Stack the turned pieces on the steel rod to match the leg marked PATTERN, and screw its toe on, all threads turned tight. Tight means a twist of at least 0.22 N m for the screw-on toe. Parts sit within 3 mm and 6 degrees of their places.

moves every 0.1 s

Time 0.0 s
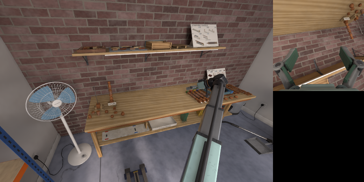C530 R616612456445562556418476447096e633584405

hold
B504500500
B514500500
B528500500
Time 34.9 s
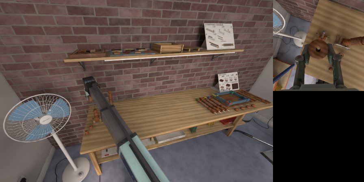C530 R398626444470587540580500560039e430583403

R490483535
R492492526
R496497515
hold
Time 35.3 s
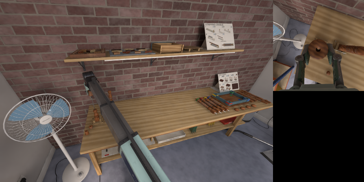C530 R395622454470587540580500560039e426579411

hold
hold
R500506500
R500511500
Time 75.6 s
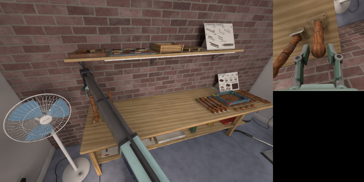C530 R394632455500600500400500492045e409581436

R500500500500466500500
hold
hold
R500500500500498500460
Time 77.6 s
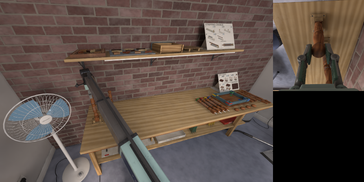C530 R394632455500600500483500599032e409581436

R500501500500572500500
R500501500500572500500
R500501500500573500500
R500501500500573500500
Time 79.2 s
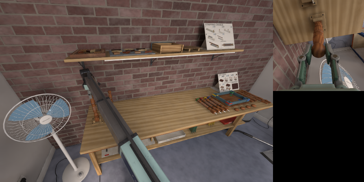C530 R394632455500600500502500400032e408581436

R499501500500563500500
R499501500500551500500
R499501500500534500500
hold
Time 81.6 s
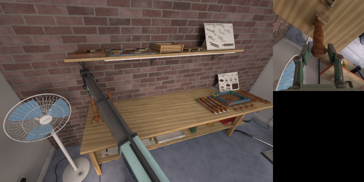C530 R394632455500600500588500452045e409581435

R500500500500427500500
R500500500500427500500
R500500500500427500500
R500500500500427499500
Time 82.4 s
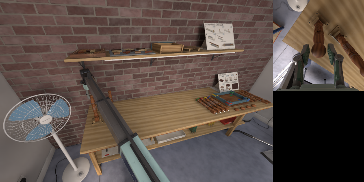C530 R394632455500600500540500592045e409581436

R500500500500426500500
R500500500500426500500
R500500500500427500500
R500500500500427500500
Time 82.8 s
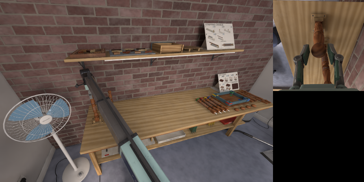C530 R394632455500600500459500591045e409581436

R500500500500427500500
R500500500500427500500
R500500500500427500500
R500500500500427500500
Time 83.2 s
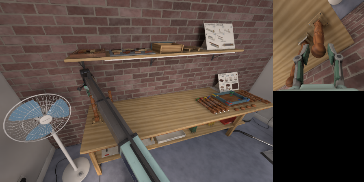C530 R394632455500600500405500531045e409581436

R500500500500436500500
R500500500500448500500
R500500500500466500500
hold
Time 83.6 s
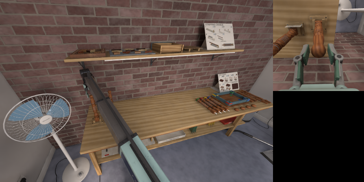C530 R394632455500600500405500469045e408581436

hold
R500500500500498500460
R500500500500500500460
R500500500500500500460
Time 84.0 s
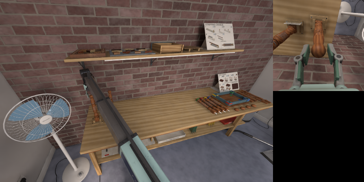C530 R394632455500600500407500463037e408581436

R500500500500500500463
R500500500500501501500
R500500500500509501500
R500500500500521500500
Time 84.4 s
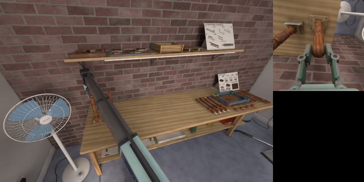C530 R394632455500600500406500465032e409581436

R500500500500539500500
R500500500500555500500
R500500500500566500500
R500500500500570500500
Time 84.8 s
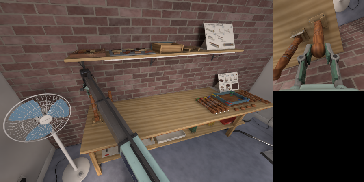C530 R394632455500600500402500517032e409581436

R500500500500572500500
R500500500500572500500
R500500500500573500500
R500500500500573500500
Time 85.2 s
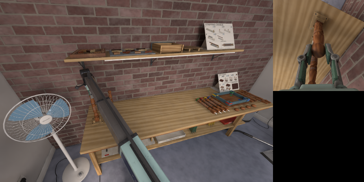C530 R394632455500600500445500584032e409581436

R500500500500573500500
R500500500500572500500
R500500500500572500500
R500500500500572500500
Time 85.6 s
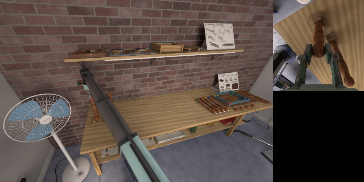C530 R394632455500600500524500597032e409581436

R500500500500573500500
R500500500500573500500
R500500500500573500500
R500501500500572500500
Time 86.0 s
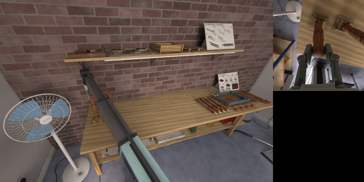C530 R394632455500600500588500548032e409581436

R500501500500572500500
R500501500500572500500
R500501500500573500500
R500501500500573500500
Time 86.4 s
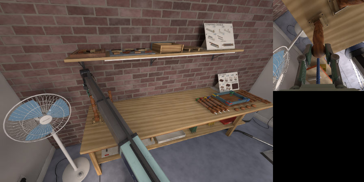C530 R394632455500600500595500469032e408581436

R500501500500573500500
R500501500500572500500
R499501500500572500500
R499501500500573500500
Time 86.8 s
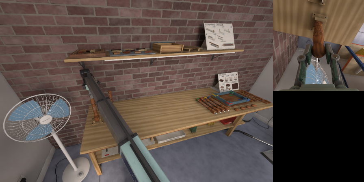C530 R394632455500600500542500409032e409581436

R499501500500573500500
R499501500500572500500
R500501500500563500500
R500501500500551500500
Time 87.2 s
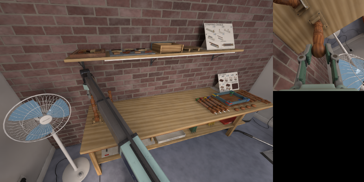C530 R394632455500600500464500407032e409581436

R500500500500534500500
hold
hold
hold
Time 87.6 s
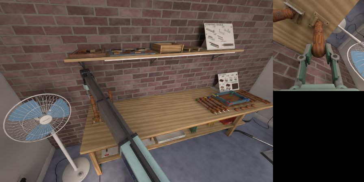C530 R394632455500600500438500421032e409581436

hold
R499500500500500500513
hold
hold
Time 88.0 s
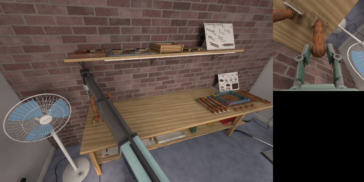C530 R394632455500600500438500421045e409581436

hold
hold
R501500500500494500500
R500500500500484500500
R500500500500466500500
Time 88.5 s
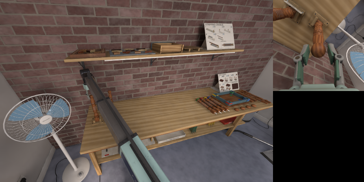C530 R394632455500600500443500418045e409581436

R500500500500449500500
R500500500500436500500
R500500500500430500500
R500500500500428500500
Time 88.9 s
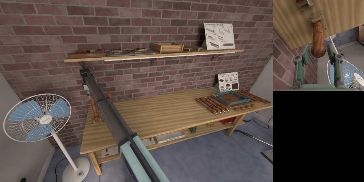C530 R394632455500600500493500400045e409581436

R500500500500427500500
R500500500500427500500
R500500500500427500500
R500500500500427500500
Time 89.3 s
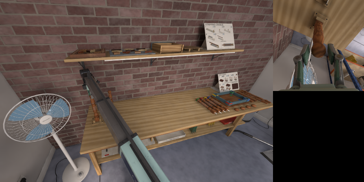C530 R394632455500600500576500435045e408581436

R500500500500427500500
R500500500500427500500
R500500500500426500500
R500500500500426500500
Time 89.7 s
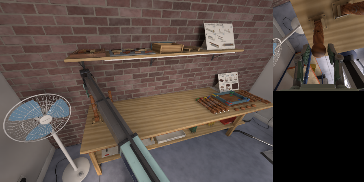C530 R394632455500600500599500512045e408581436

R500500500500427500500
R500500500500427500500
R500500500500427500500
R500500500500427500500
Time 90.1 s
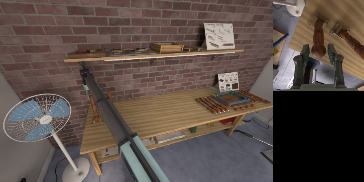C530 R394632455500600500558500582045e409581435

R500500500500427500500
R500501500500427500500
R500501500500427500500
R500500500500427500500
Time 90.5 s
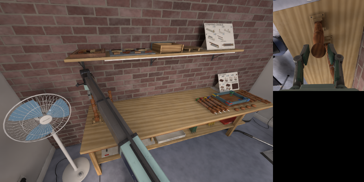C530 R394633455500600500479500598045e409581436

R500500500500427500500
R500500500500427500500
R500500500500427500500
R500500500500427500500
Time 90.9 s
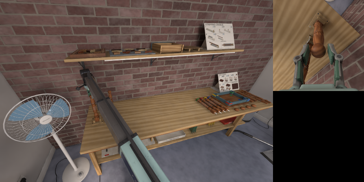C530 R394633455500600500414500551045e409581436

R500500500500427500500
R500500500500436500500
R500500500500448500500
R500500500500466500500
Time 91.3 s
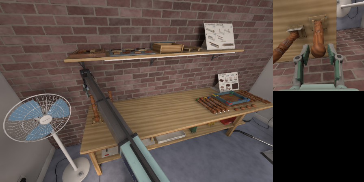C530 R394633455500600500402500479045e409581436

hold
hold
R500500500500498500460
R500500500500500500460
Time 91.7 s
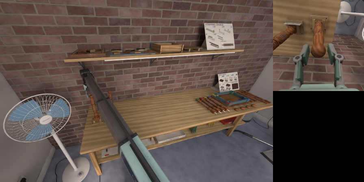C530 R394633455500600500407500463045e408581436

R500500500500500500460
R500500500500500500460
hold
hold
R500500500500501500500
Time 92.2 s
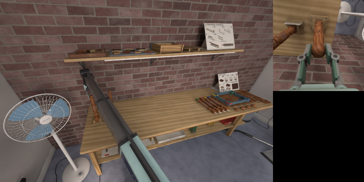C530 R394633455500600500407500463032e408581436

R500500500500509500500
R500500500500521500500
R500500500500539500500
R500500500500555500500
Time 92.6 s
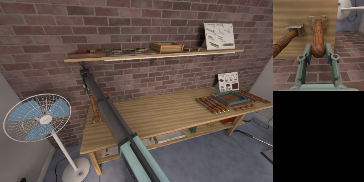C530 R394633455500600500402500482032e409581436

R500500500500566500500
R500500500500570500500
R500500500500572500500
R500500500500572500500
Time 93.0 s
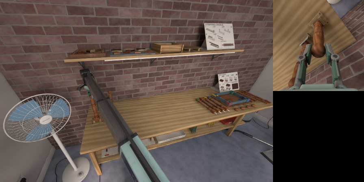C530 R394633455500600500417500555032e409581436

R500500500500572500500
R500500500500572500500
R500500500500573500500
R500500500500573500500
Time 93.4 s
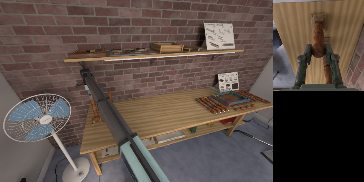C530 R394633455500600500483500599032e409581436

R500500500500573500500
R500500500500573500500
R500500500500572500500
R500500500500572500500
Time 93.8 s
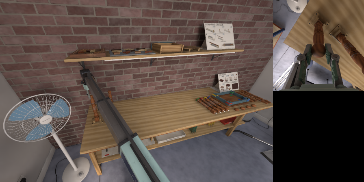C530 R394633455500600500561500579032e409581436

R500500500500572500500
R500500500500573500500
R500500500500573500500
R500500500500573500500
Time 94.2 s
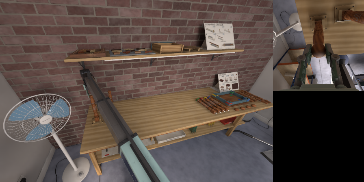C530 R394633455500600500600500509032e409581435

R500500500500573500500
R500500500500572500500
R500500500500572500500
R500500500500572500500
